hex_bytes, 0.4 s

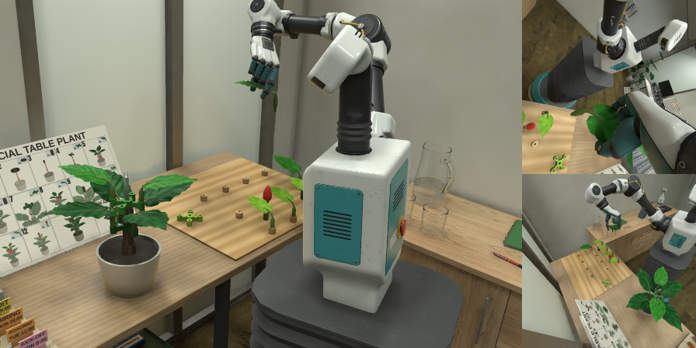R 18 405 1484, -28 95 -12, 37 0 -93, 37, tips 16 10 124, 16 80 125, 6 45 64, -10 42 58, -22 41 52. Base. Camera 823, 2 40 92, 100 -6 0

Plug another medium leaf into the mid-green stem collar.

7FA8077FB800800800C4A8008008008008008008008008008008008008008008007F07EF8CE
